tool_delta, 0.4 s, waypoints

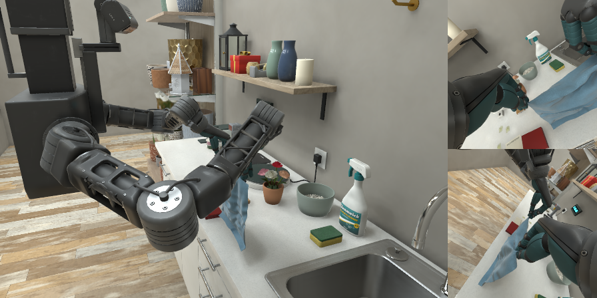R 56 376 844, 0 100 0, -34 0 94, 0, tips 14 40 125, 22 50 126, 4 50 126, -12 47 121. L -8 390 1014, 9 100 3, -93 9 -36, 0, tips 15 -43 125, 22 -52 126, 3 -43 123, -13 -47 122. Base. Camera 1571, 0 33 94, 100 0 0

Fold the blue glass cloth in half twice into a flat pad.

R500500500500500500501t505533483i496482491m501490495r500500500 L499500501500499499500t504465483i497521490m501506496r500500500 B500501500
